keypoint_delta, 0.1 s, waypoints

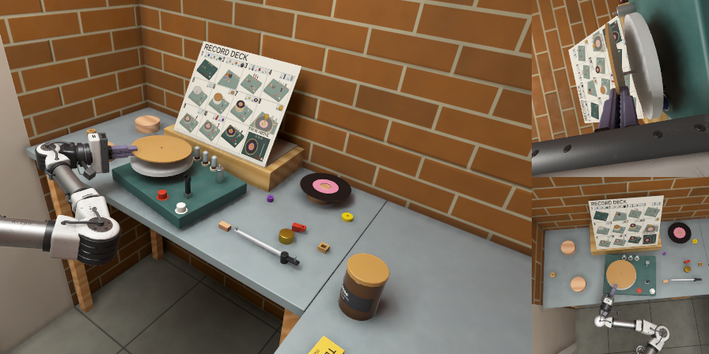R -361 579 1040, 89 8 46, -7 100 -4, 3. Base. Camera 719, 4 52 85, 100 -8 0

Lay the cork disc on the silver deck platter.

R501507498500496503499505502 B500501500
